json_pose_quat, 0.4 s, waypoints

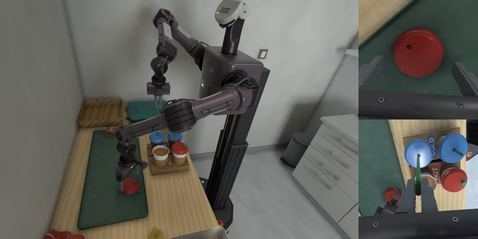R 368 -46 341, 0 0 -100, -100 8 0, 7. L 535 172 56, 0 0 -100, 65 76 0, 103. Base. Camera 515 817 838, -25 -80 -55, -97 24 9
{"right": {"position": [0.368, -0.046, 0.341], "rotation": [0.002, -0.677, 0.736, 0.001], "gripper": 0.007}, "left": {"position": [0.535, 0.172, 0.056], "rotation": [0.001, 0.349, 0.937, 0.001], "gripper": 0.103}, "base": [0.000, 0.000, 0.000]}

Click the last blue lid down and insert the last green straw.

{"right": {"position": [0.367, -0.045, 0.321], "rotation": [0.001, -0.677, 0.736, 0.001], "gripper": 0.009}, "left": {"position": [0.535, 0.172, 0.019], "rotation": [0.000, 0.380, 0.925, 0.001]}}
